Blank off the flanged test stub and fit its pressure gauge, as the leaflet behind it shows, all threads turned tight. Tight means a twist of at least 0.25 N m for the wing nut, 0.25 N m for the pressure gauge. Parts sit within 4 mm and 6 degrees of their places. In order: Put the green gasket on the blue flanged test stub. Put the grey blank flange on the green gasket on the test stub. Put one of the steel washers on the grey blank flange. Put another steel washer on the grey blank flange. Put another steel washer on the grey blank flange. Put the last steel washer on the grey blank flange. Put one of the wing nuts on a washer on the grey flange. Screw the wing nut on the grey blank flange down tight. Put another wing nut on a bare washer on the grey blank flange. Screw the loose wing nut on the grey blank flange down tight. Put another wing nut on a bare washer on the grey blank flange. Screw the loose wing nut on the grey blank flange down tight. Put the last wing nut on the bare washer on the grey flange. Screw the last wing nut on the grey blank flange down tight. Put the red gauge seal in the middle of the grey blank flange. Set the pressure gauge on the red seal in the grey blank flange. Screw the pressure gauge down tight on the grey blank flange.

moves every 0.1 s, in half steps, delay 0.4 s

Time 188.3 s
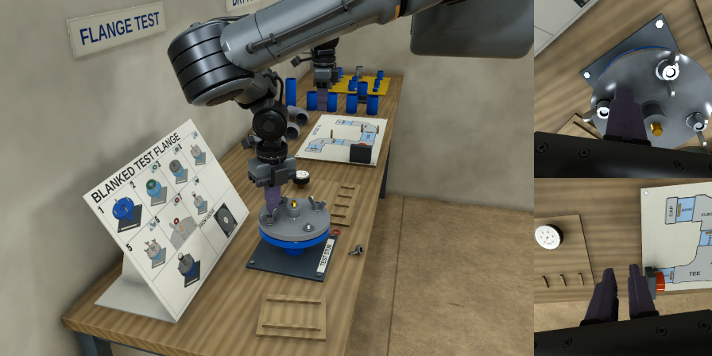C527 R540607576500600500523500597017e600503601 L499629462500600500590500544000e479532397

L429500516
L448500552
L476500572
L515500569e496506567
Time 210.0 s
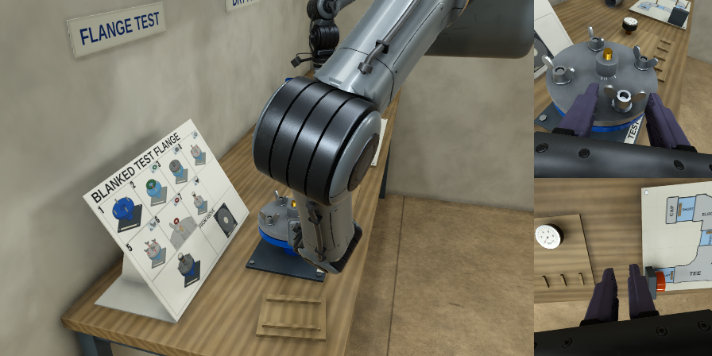C527 R540607576500600500523500597017e600503601 L518628448501542591600500499058e508537341

L496474493469516526500e488452485
L493484492460524533460e485458493
L494492489455528535471e478466503
L494494487454532533500
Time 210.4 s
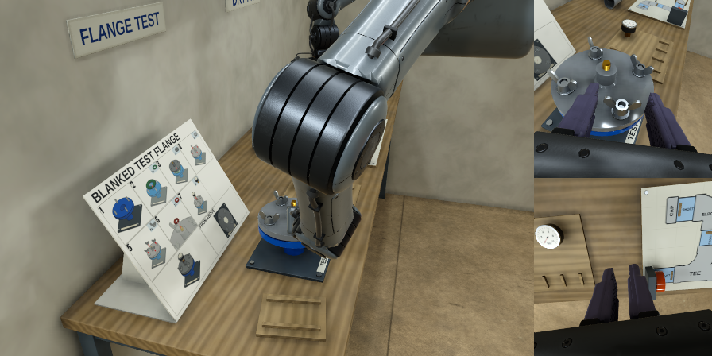C527 R540607576500600500523500597017e600503601 L517623448501545589600502497058e508532338

L494496487453536529500
L492500488452538527500
L490502489452540525500
L492504488452542521500
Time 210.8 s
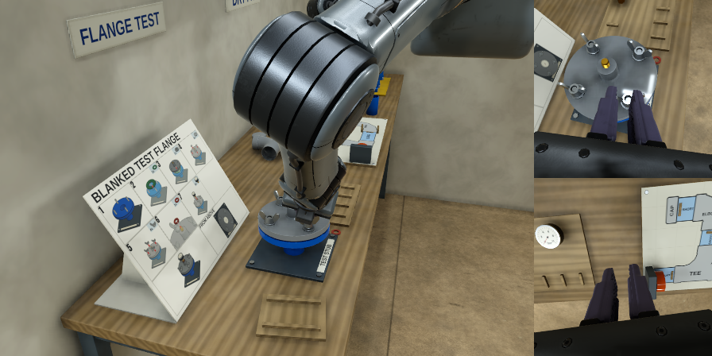C527 R540607576500600500523500597017e600503601 L516619446501572570594524474018e505523337

L494508489453544516500
L493514492453542512500
L496518495456540507500e438492652
L499524496463532504500
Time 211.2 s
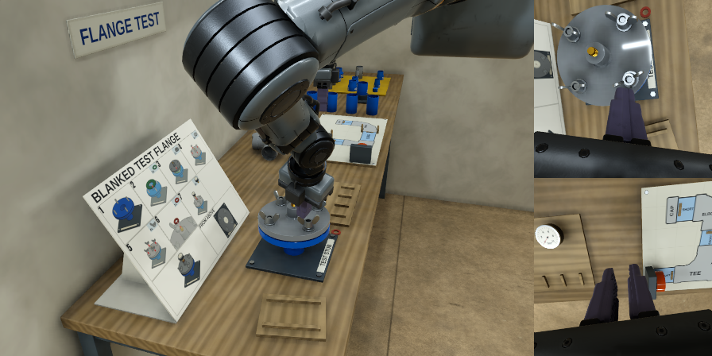C527 R540607576500600500523500597017e600503601 L515618443501592540575526439000e494520347

L499532498477520501500
L503534497487510500500
L503526497
L501516502
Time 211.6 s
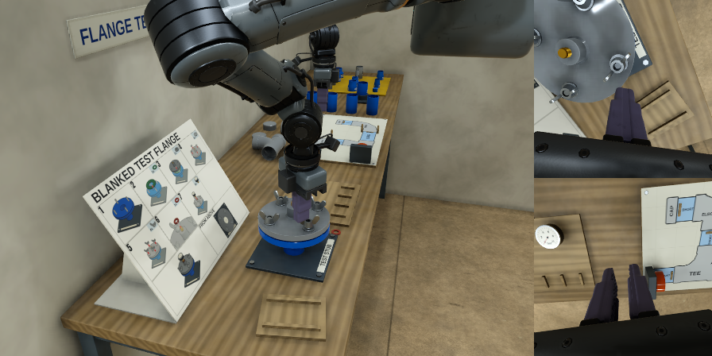C527 R540607576500600500523500597017e600503601 L513621441501599511553509416000e479518375

hold
hold
hold
L484500527
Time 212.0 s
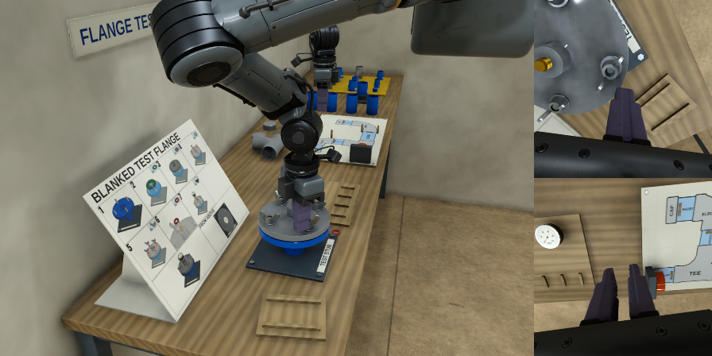C527 R540607576500600500523500597017e600503601 L513627440500600500544500410000e477521387

L472502554
L492500568
L525500566
L557500544
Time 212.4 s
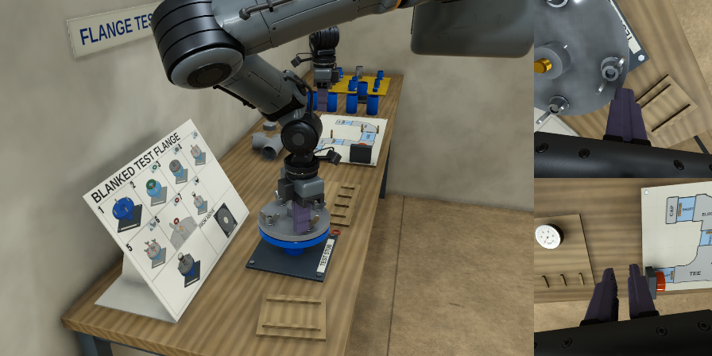C527 R540607576500600500523500597017e600503601 L513628441500600500544500410000e477522387

L573500515
L566500477
L545502446
L508502432
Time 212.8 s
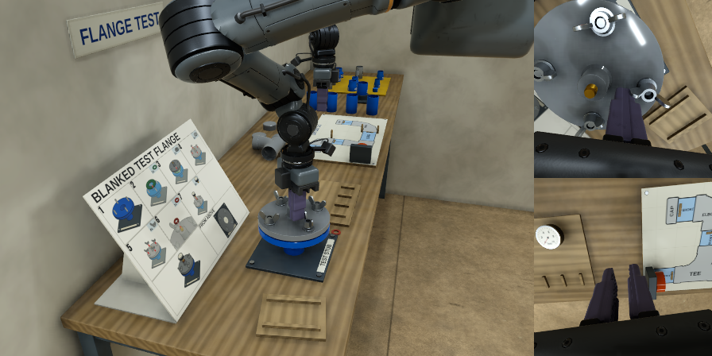C527 R540607576500600500523500597017e600503601 L513628454500600500544500410000e476523399

L477502432
L444500454
L427500485
L433500525
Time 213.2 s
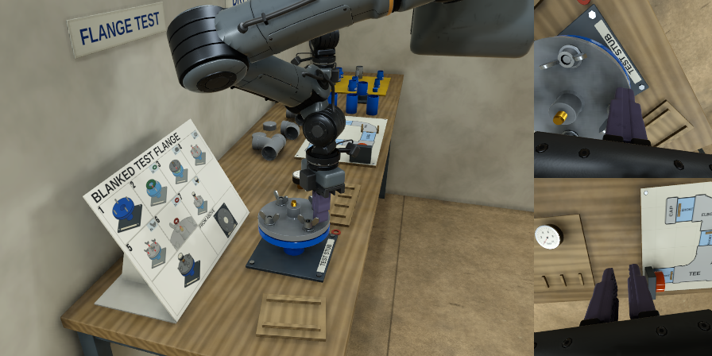C527 R540607576500600500523500597017e600503601 L524628450499600500544501410000e478527402

L453500554
L489500567e494498568
L525500567e500510578
L559500543
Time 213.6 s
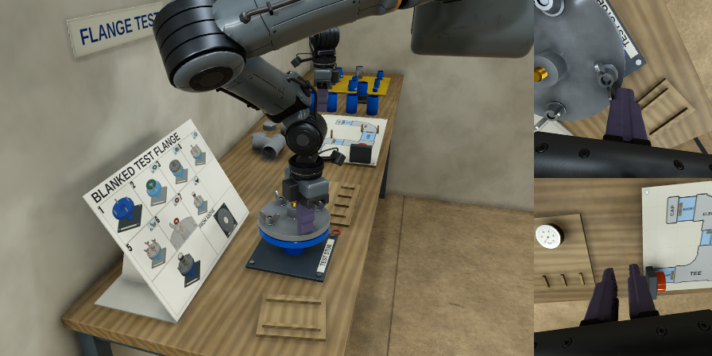C527 R540607575500600499523501597017e600503601 L515628441500600500544500410000e477523388

L574500513
L565502473
L544502443
L508500432
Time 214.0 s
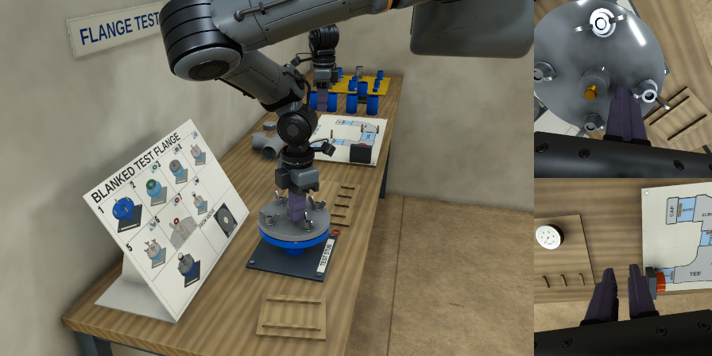C527 R540607576500600500523500597017e600503601 L514629454500600500544500410000e476523400

L473502433
L441500457
L426500487
L435500527
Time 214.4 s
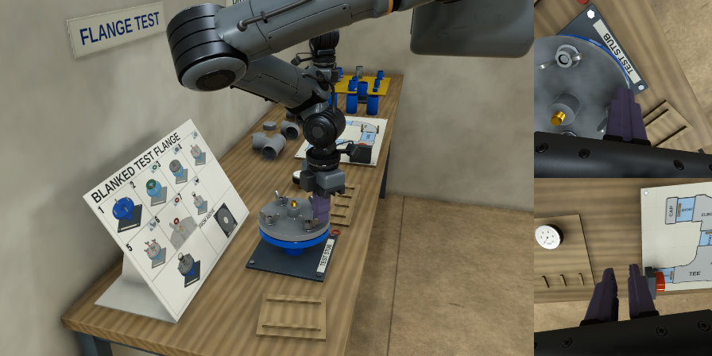C527 R540607576500600500523500597017e600503601 L525629448500600500544500410000e478527402

L458500557
L494500570
L527500567
L560500541
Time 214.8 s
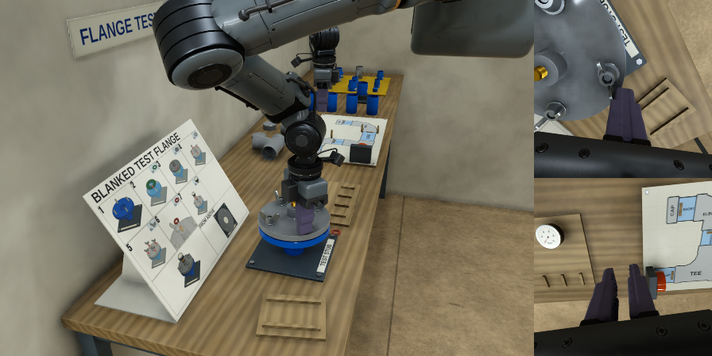C527 R540607575500600499523501597017e600503601 L515629441500600500544500410000e477522388

L573500511
L562502472
L541502441
L506502430
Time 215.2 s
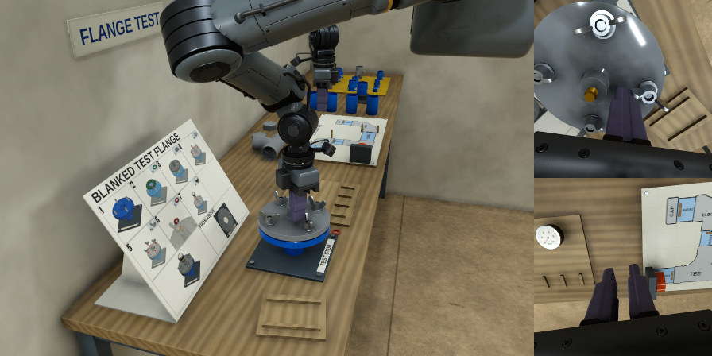C527 R540607576500600500523500597017e600503601 L514629454500600500544500410000e476523400

L473502433
L440500459
L427500489
L438500528e492478507
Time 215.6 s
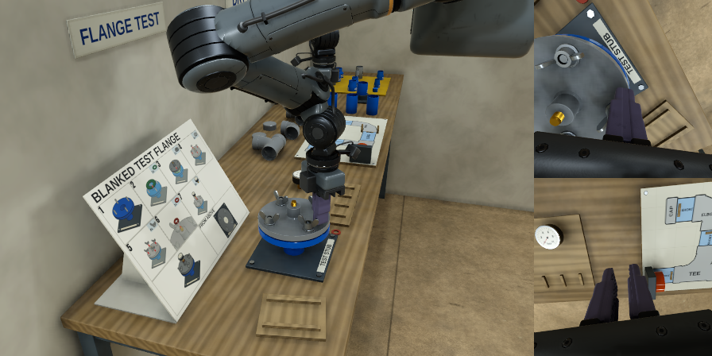C527 R540607576500600500523500597017e600503601 L525629448500600501544501410000e478527402

L459500559
L495500572
L529498566
L562500538
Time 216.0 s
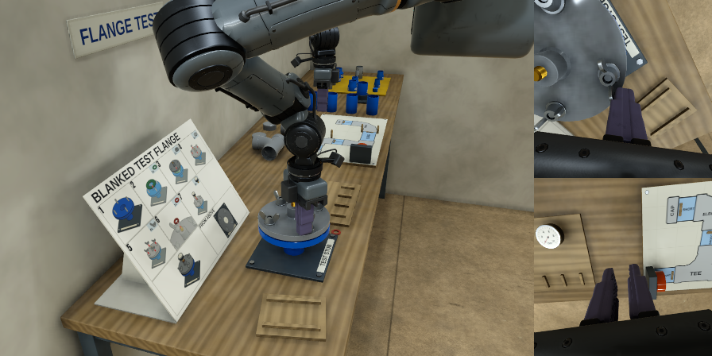C527 R540607575500600500523500597017e600503601 L513629441500600500544500410000e477523388

L575502508
L564502470
L539500442
L504500431
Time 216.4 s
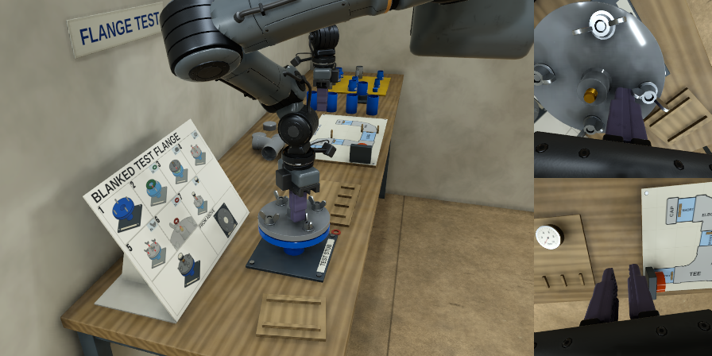C527 R540607576500600500523500597017e600503601 L514629455500600500544500410000e476523400

L469502435
L438500460
L428500487
L450500502
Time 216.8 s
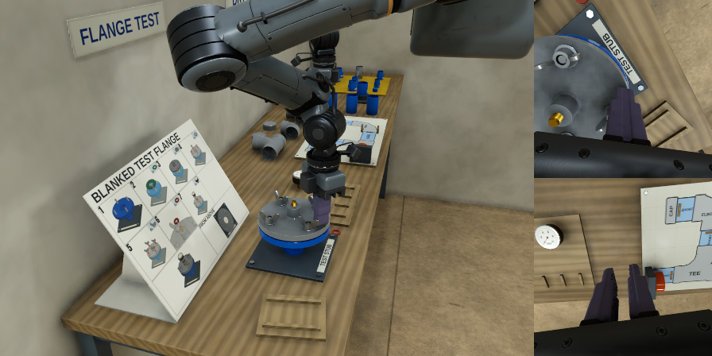C527 R540607576500600500523500597017e600503601 L525629450500600501544501410000e477527402

hold
hold
hold
L500492500
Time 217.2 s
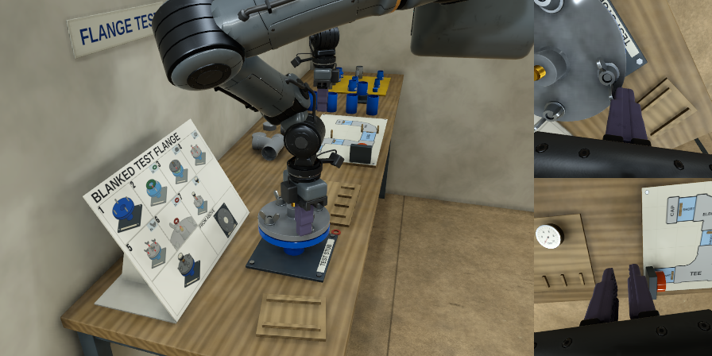C527 R540607576500600500523500597017e600503601 L513629441500600500544500410000e477522388

L499482498
L500474500500498500500
L504472505500494500518
L508482510500492500500
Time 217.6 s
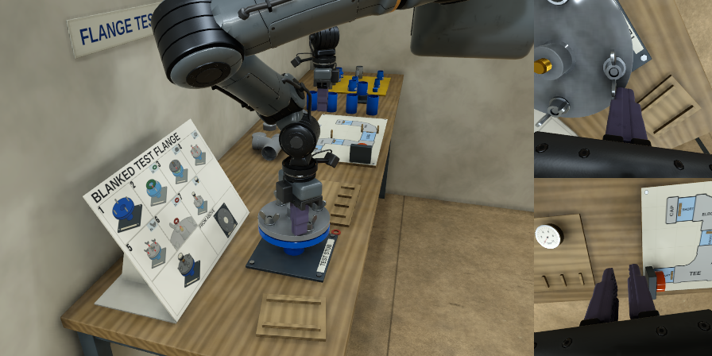C527 R540607576500600500523500597017e600503601 L512629441500600500544500410000e477522388

L509492514500492500500
L512498515500490500500
L512498515500488500500
L512500515500488500500
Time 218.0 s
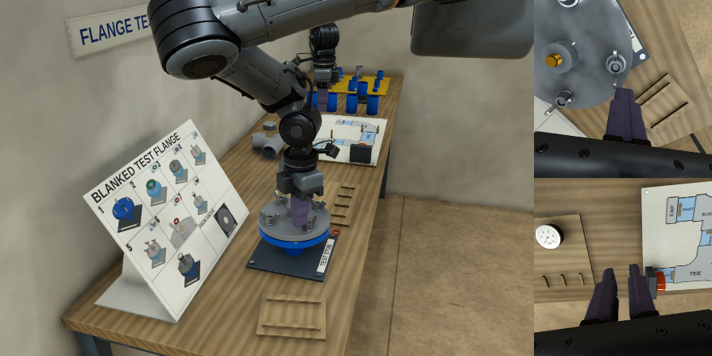C527 R540607576500600500523500597017e600503601 L513624442500600500547500412000e476519388

L512500515500490500500
L511502513500492500500
L508506512500492500500
L505512509500494500500
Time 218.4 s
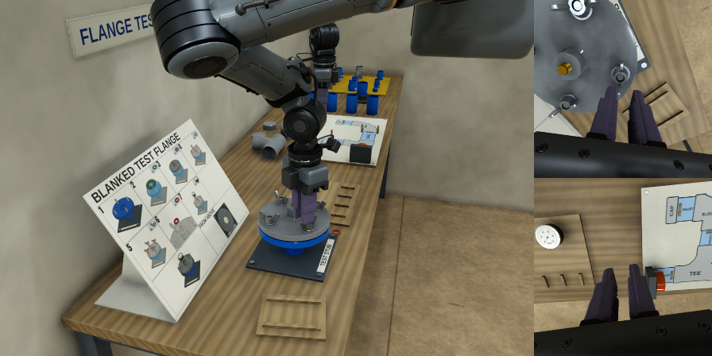C527 R540607576500600500523500597017e600503601 L515623445500600500554500416018e476520391

L504518505
L503518501
L500514500500500500482
hold
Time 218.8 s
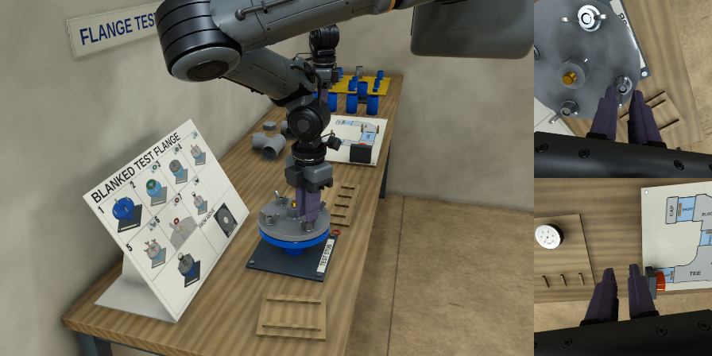C527 R540607576500600500523500597017e600503601 L517624448500600500559500419018e476522395

hold
hold
hold
hold
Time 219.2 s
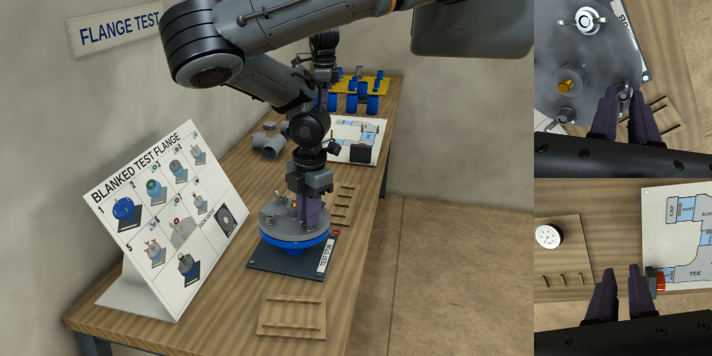C527 R540607576500600500523500597017e600503601 L518628448500600500559500419018e477524396

L500500500500502500500
L500500500500522500500e497488510
L500500500500544500500
L500500500500556500500
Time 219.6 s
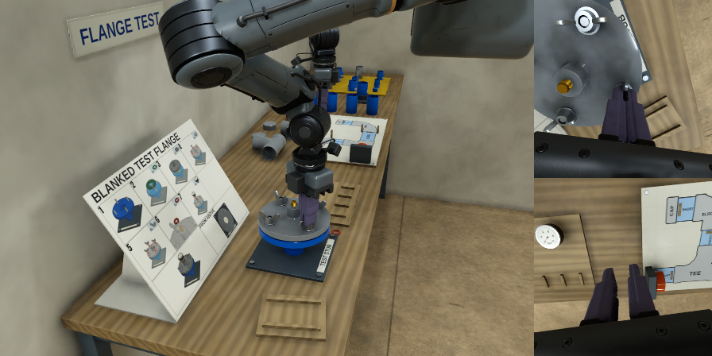C527 R540607576500600500523500597017e600503601 L518628448500600500559500419004e477524396

L500500500500558500500
L500500500500566500500
L500500500500570500500
L500500500500546500500
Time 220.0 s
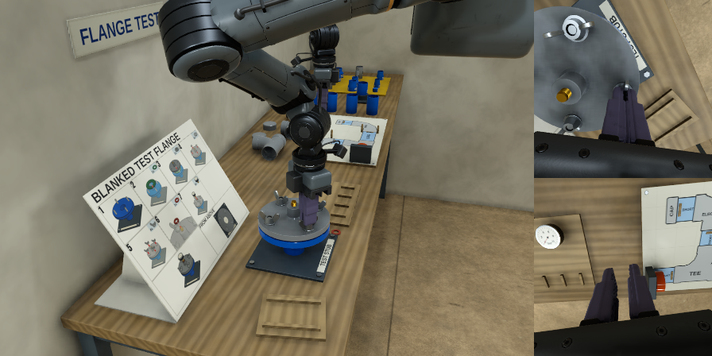C527 R540607576500600500523500597017e600503601 L518628448500600500540500408003e476522398

hold
L500500500500508500500
hold
hold
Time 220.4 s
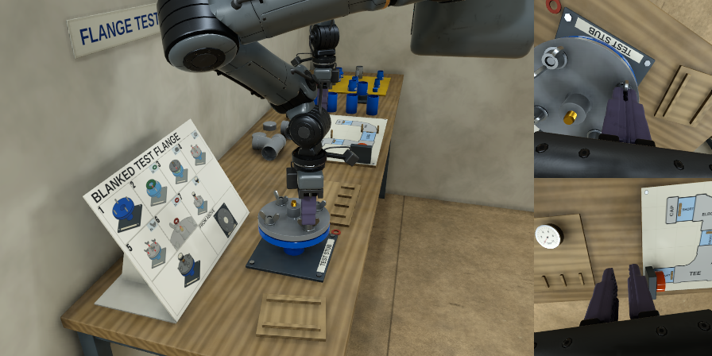C527 R540607576500600500523500597017e600503601 L518628448500600500496500400003e475520400

L500500500500506500514
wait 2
L500500500500504500500
L500498500
L500490500
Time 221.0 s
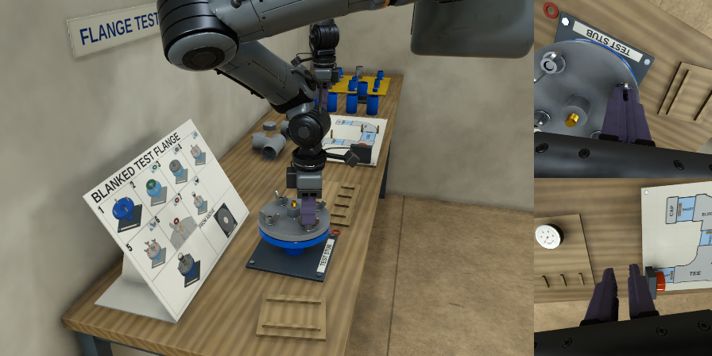C527 R540607576500600500523500597017e600503601 L518628448500600500493500400004e475519400

L501480504500498500516
L510464518500490500500
L524452538500478500500
L542450566500462500500
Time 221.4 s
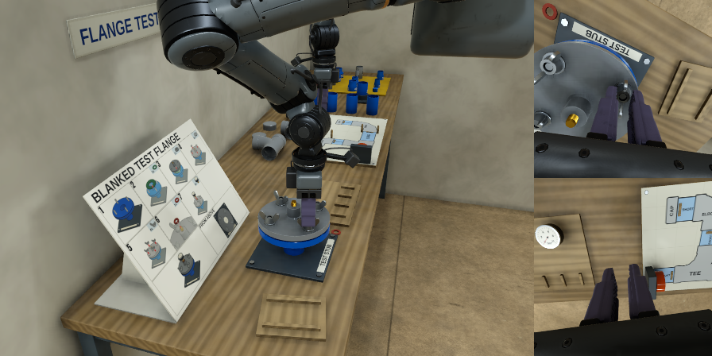C527 R540607576500600500523500597017e600503601 L518628448500600500492500400018e475519401

L555462587500448500500
L563490597500442500500
L560522596500440500500e544534614
L553560579500438500500e548548591
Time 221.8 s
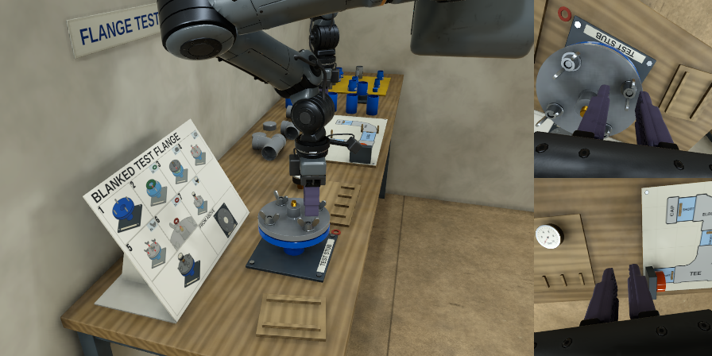C527 R540607576500600500523500597017e600503601 L520620452500600500500500400034e475516405

L540588562500438500500
L526606540500442500500
L514608523500448500500
L505586509502460499500
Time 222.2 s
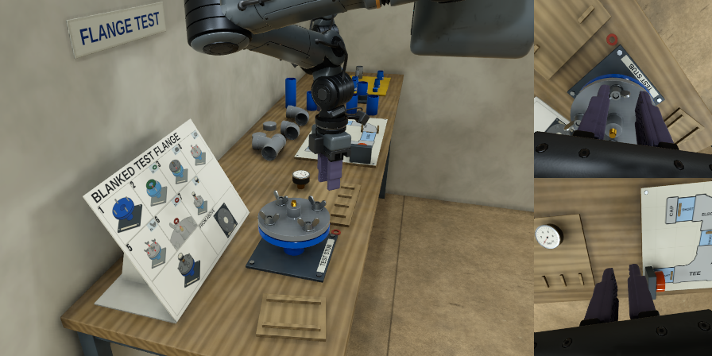C527 R540607576500600500523500597017e600503601 L533618472500600500540500408034e481520428

L501558502502472499500
L497530499501486502500
hold
hold
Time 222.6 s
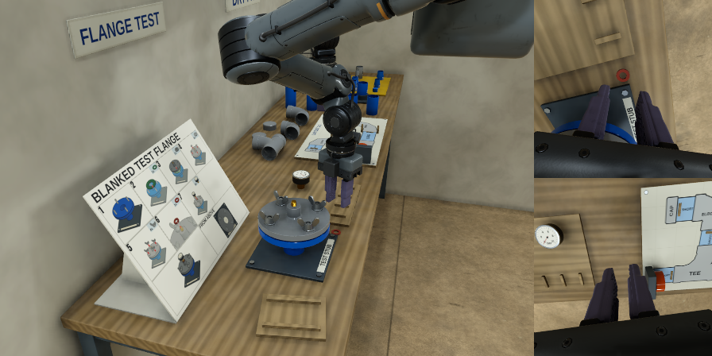C527 R540607576500600500523500597017e600503601 L539636482500600499572499431034e491537437

hold
L500514500
L500528500
L502542499
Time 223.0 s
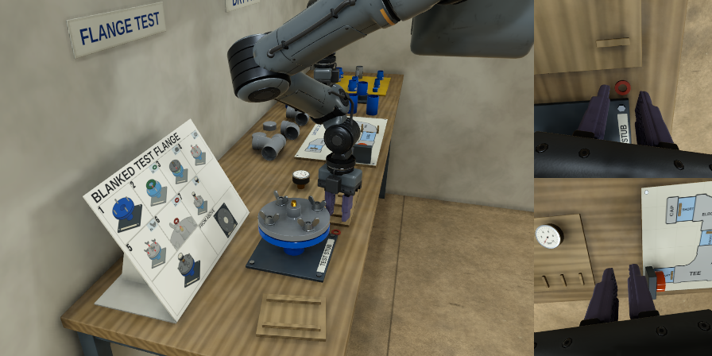C527 R540607576500600500523500597017e600503601 L540647483500600500583500444034e494542436

L500548500
L500538500
L500522500
hold
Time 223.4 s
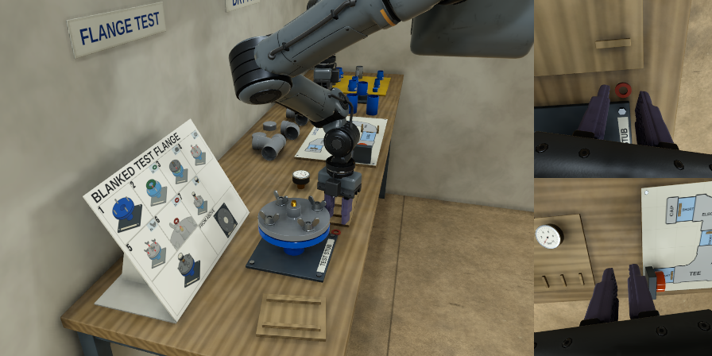C527 R540607576500600500523500597017e600503601 L540650482500600500583500444034e495543436

L500502500
L500502500500500500467
hold
hold
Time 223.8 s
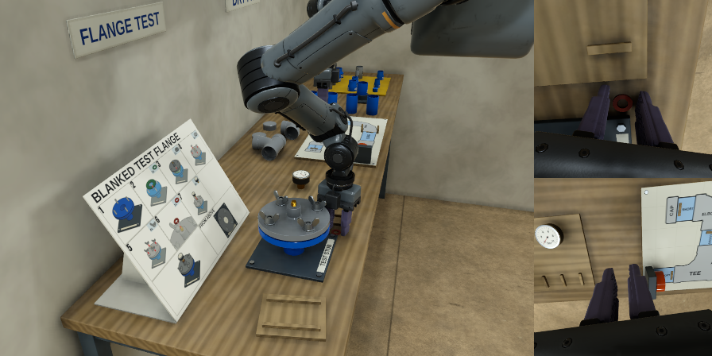C527 R540607576500600500523500597017e600503601 L540657482500600500583500444034e498547436

hold
hold
hold
L502500499
L502492499
